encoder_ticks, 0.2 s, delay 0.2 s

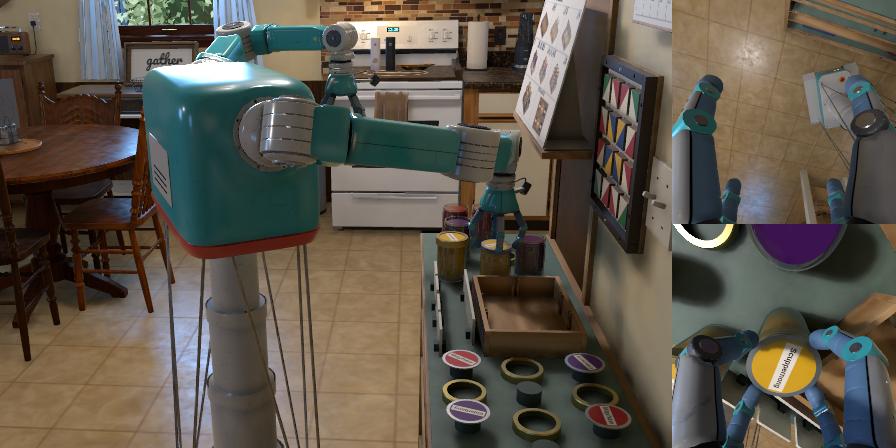R joints 76 26 -76 61 -96 80 -13, 552 -119 115, -1 1 -100, -47 -88 0, 63, tips 0 -38 123, 38 0 123, 0 38 123, -38 0 123. L joints 78 84 -64 117 -76 92 -7, 390 342 308, 0 0 -100, 53 -85 0, 126, tips 0 73 123, 73 0 123, 0 -73 123, -73 0 123. Torso joints 566. Base. Camera -350 -1399 687, 36 87 -32, 92 -39 -2
2916,2343,1189,2741,953,2964,1906,63,0,-38,123,38,0,123,0,38,123,-38,0,123,2935,3006,1322,3378,1181,3097,1964,126,0,73,123,73,0,123,0,-73,123,-73,0,123,566,0,0,2048

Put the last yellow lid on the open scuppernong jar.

2911,2340,1186,2736,949,2957,1904,59,0,-37,123,36,-1,123,0,36,123,-36,-1,123,2935,3006,1322,3378,1181,3097,1964,126,0,73,123,73,0,123,0,-73,123,-73,0,123,566,0,0,2048
